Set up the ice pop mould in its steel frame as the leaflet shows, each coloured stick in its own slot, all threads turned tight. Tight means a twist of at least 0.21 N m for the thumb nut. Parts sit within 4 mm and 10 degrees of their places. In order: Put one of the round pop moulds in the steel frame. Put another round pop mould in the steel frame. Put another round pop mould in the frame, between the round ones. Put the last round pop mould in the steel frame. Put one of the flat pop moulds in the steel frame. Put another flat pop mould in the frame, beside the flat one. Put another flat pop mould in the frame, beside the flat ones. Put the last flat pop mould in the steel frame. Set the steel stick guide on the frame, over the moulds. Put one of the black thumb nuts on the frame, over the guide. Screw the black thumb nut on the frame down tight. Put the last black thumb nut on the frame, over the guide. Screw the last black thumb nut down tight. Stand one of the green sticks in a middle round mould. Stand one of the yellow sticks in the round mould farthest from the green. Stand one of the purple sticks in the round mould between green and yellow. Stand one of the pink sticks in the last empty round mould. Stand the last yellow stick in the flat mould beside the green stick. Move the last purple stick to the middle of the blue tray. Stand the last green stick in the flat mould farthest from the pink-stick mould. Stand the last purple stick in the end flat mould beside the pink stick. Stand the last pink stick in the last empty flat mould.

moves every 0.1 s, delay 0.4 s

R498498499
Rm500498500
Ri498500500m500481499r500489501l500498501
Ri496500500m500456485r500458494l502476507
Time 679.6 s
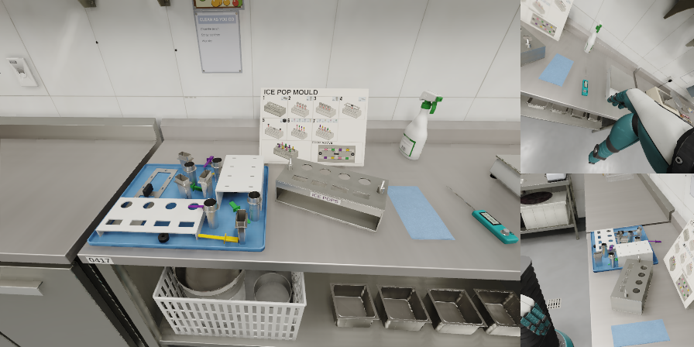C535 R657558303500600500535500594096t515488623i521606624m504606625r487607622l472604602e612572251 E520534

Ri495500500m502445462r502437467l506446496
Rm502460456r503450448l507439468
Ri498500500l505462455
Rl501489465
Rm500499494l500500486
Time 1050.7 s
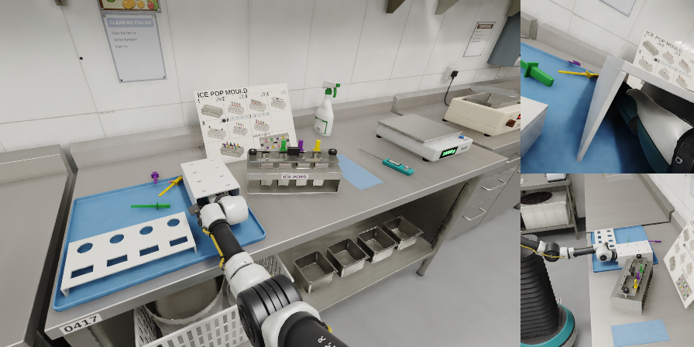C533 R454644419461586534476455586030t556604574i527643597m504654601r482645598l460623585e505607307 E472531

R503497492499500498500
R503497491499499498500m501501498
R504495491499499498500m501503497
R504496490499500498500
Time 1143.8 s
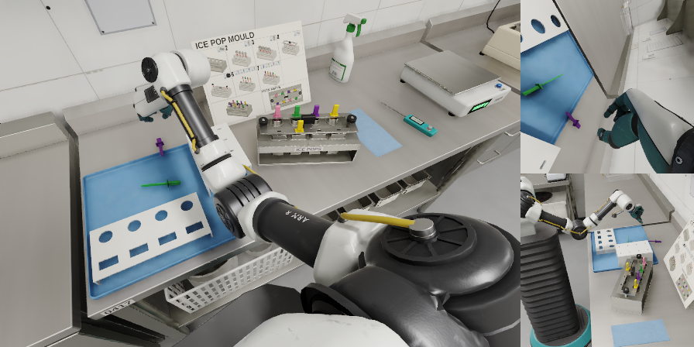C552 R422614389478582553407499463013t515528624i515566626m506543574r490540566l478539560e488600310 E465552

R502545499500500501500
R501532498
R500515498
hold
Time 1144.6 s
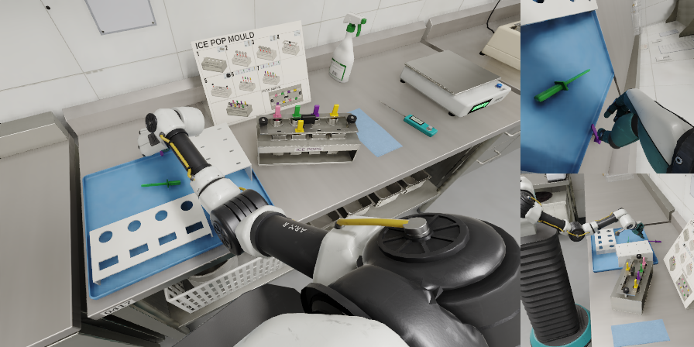C552 R418645389476580555408499462013t515528624i515566626m506543574r490540566l478539560e490605305 E465552

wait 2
R498503502
R497509506
R496513508
R496513508501500500500
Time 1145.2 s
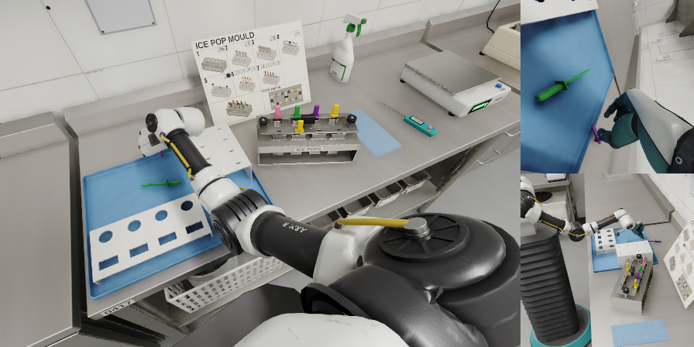C552 R418645389476580555408499462013t515528624i515566626m506543574r490540566l478539560e490605306 E465552

R496512508
R497510507
R497507505
R498505503
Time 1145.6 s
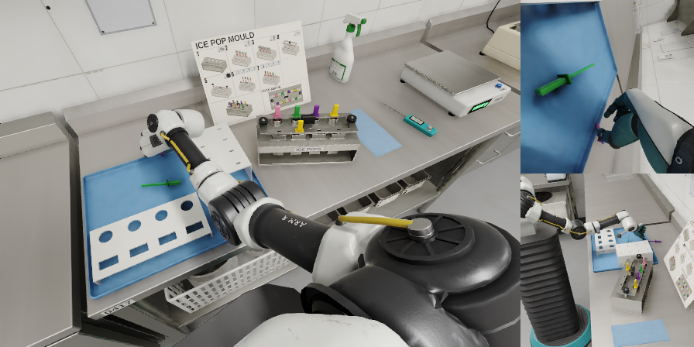C552 R416650392477580555408499462013t515528624i515566626m506543574r490540566l478539560e489602308 E465552

R499502501
hold
hold
Rt500505500i500494500
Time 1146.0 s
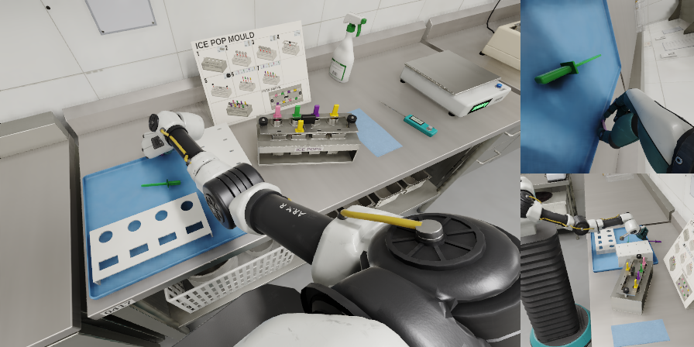C552 R415655395476580556408499462013t515528624i515566626m506543574r490540566l478539560e487594314 E465552

hold
Rt500505500i500493500
Rt500505500i501493500
Rt500505500i501493500
Rt500505500i501493499
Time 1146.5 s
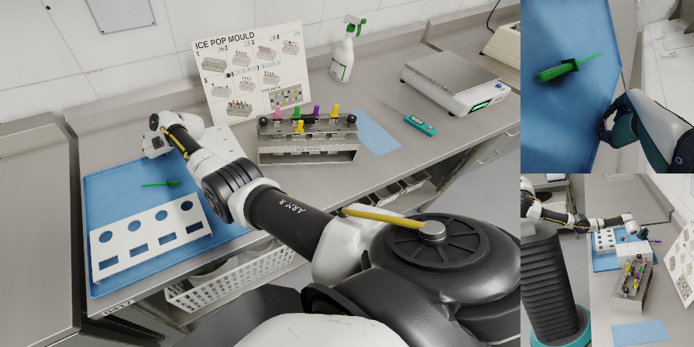C552 R415655396476580556408499462009t515530624i515563626m506543574r490540566l478539560e486593315 E465552

Rt501503499i501495498
Rt501509497i502490496m500500498r500501498l501500498
Rt501514494i502486494m500500497r500500497
Rt501513495i502487495m500500497l501500497
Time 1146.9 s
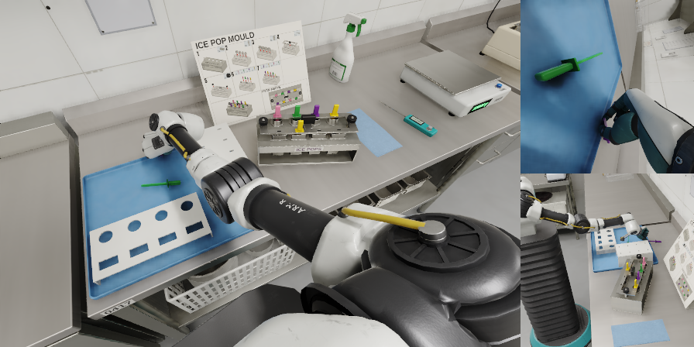C552 R415655396476580556408499462000t515534625i516557627m506543574r490540566l478539560e486593315 E465552

Rt501511496i502489496m500500497r500500497
Rt500500502i500501502m500500503r500500503l500500502
hold
Rt500503501
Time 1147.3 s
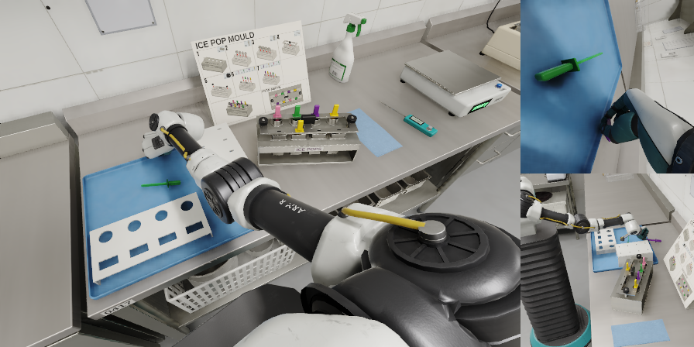C552 R415655396476580556408499462000t515540623i517550624m506543572r490540564l479539558e486593315 E465552

Rt500504499i500496499
Rt501509497i501493498m500500499r500501499l500500499
Rt502513496i502489496m500500497r500500497l500500497
Rt502515495i503486495
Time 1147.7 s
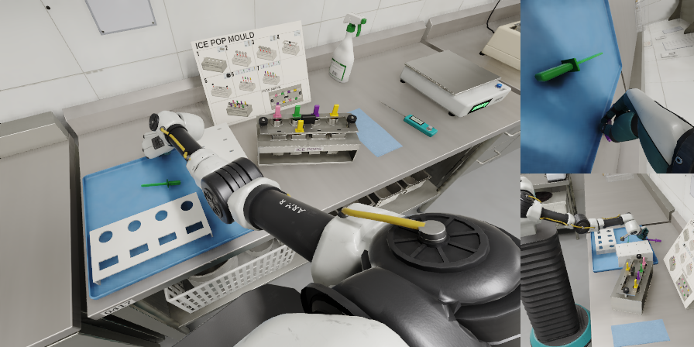C552 R415655396476580556408499462000t515538625i517551625m506543574r491540566l479539559e486593315 E465552

Rt501507498i500495498m500500497r500500497l501500497
Rt501504499i498499500m500500498l500501499
R501498498t501511496i498492496
Rt502517494i502485494m500500497r499501498l500501498
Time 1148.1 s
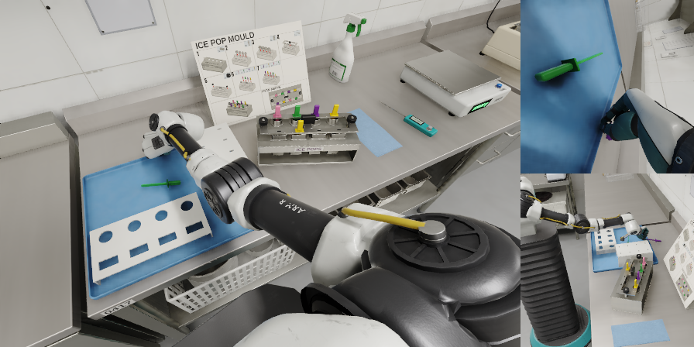C552 R415655396476580556408499462000t515540625i518549625m506543572r491540564l479539558e486593315 E465552

Rt501504499i500498499
Rt500502500i496502501m501500500r500501500l501500500
Rm500500503r500500503l500499503
Rt501505499i498499500m500500505r500499504l500499504
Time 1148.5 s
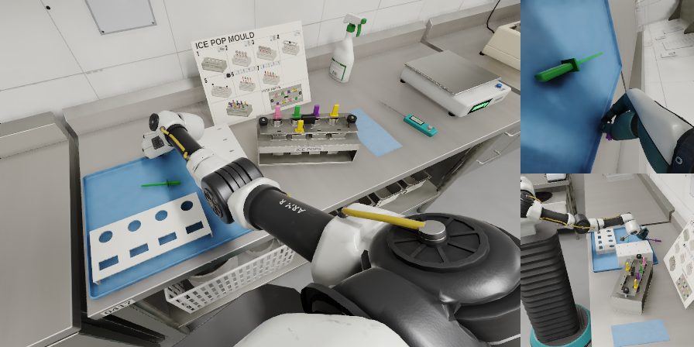C552 R415655395476580556408499462000t514540625i518549625m506543570r491540562l479540556e487593314 E465552

R501496498t503518494i502484494m500500499r500500499l500500499
R501493497t504516494i503484494m500500497
R501491496t503507498i501494498
R501489496t503501500i499501501m500501500l501500500
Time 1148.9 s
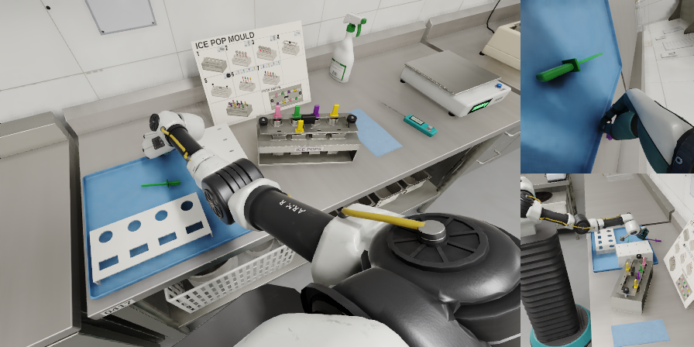C552 R415655396476580556408499462000t513540625i517552626m506543570r490541563l479540556e487593314 E465552

R501487496m500500503r500500502l500499502
R501485495t503513496i501489496
R502485495t504518494i503484494m500500499r500501499l500501499
R502486495m500500497r500500497l501501498
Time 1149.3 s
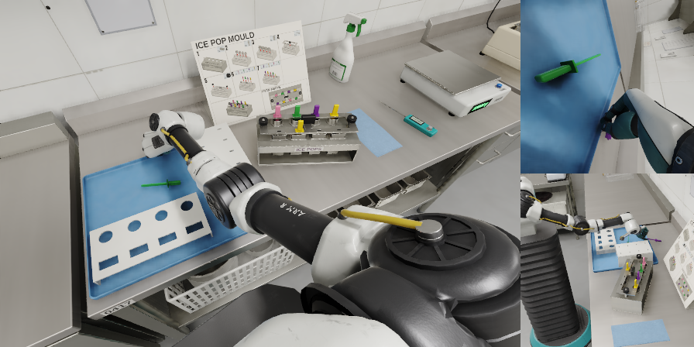C552 R415653395476580556408499462000t513541625i518550625m506543568r490541561l479540555e487596313 E465552

R501490497t503508497i501493497m500500497r500500497l501501498
Rt502501500i497501500m500500499r499500500
Rt503508497i499492497m500500502r500500502l500499502
Rt504516494i502484494m500500499r500501500l500500499
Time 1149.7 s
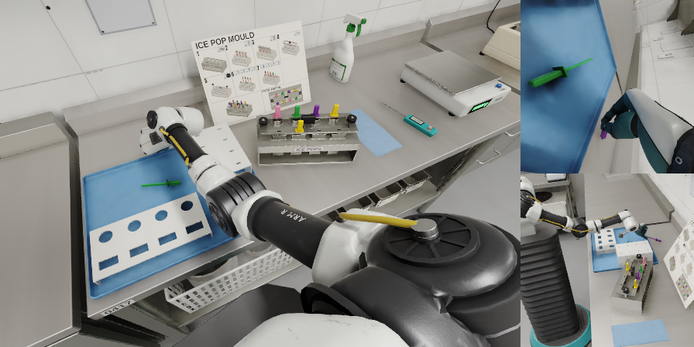C552 R416648394476580556408499462000t513542625i519550625m506544570r490541562l478540556e488600310 E465552

R500498498t503514495i502486495m500500497r500501498
Rt502509497i500491497m500500497
Rt502501500i498500500m500500501r500499500l500500501
Rt503500499i500501500m500500505r500499503l500499503
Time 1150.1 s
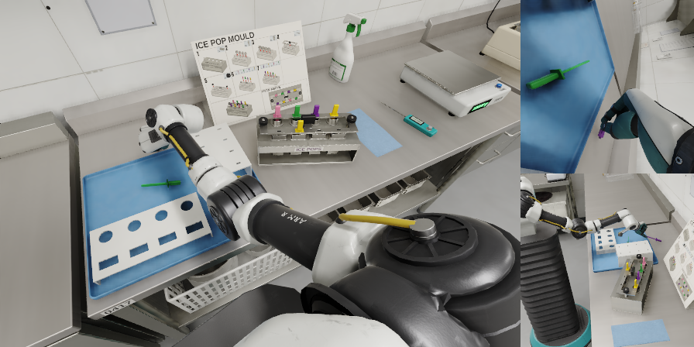C552 R416646393476580556408500462000t513542625i517551626m506544569r490541561l479540555e488600310 E465552

Rt502502499i501500500m500500506r500499504l500499504
Rt502504498i500498499
Rt502504499i499500500r500500502
Rt502503499i500501500m500500501r500500502l501500501
